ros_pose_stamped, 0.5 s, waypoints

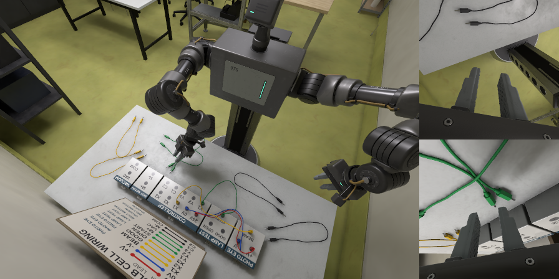R 459 -197 66, 45 -36 -82, 63 78 0, 26. L 407 395 335, -19 -20 -96, -50 -82 27, 26. Base. Camera 787 137 946, -49 -22 -84, -45 89 3
right_pose: {position: {x: 0.4585, y: -0.1969, z: 0.0659}, orientation: {x: 0.316, y: 0.900, z: -0.099, w: 0.284}}
right_gripper: {position: 0.0260}
left_pose: {position: {x: 0.4071, y: 0.3952, z: 0.3347}, orientation: {x: 0.953, y: -0.270, z: -0.064, w: 0.125}}
left_gripper: {position: 0.0255}
base: {forward: 0.0000, left: 0.0000, turn_left: 0.000}

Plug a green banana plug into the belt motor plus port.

right_pose: {position: {x: 0.4925, y: -0.2230, z: 0.0383}, orientation: {x: 0.243, y: 0.922, z: -0.078, w: 0.291}}
right_gripper: {position: 0.0200}
left_pose: {position: {x: 0.4071, y: 0.3953, z: 0.3347}, orientation: {x: 0.953, y: -0.270, z: -0.064, w: 0.125}}
